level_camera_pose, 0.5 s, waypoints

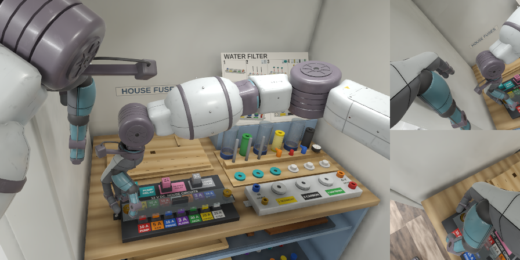R -150 564 487, 27 86 -44, -67 50 55, 39, tips 22 17 145, 22 99 146, 9 54 93. L -193 241 398, -19 96 18, 34 24 -91, 119, tips 22 14 152, 30 -130 154, 6 -130 154. Base. Camera 650, 4 52 85, 100 -7 0
R462641372527586456433550555039t500500500i500500500m500500500 L452560350481596518534524409119t500500500i500500500m500500500 B500500500

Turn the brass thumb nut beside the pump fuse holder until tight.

R469641378527586456433549555039t500499500i499501500
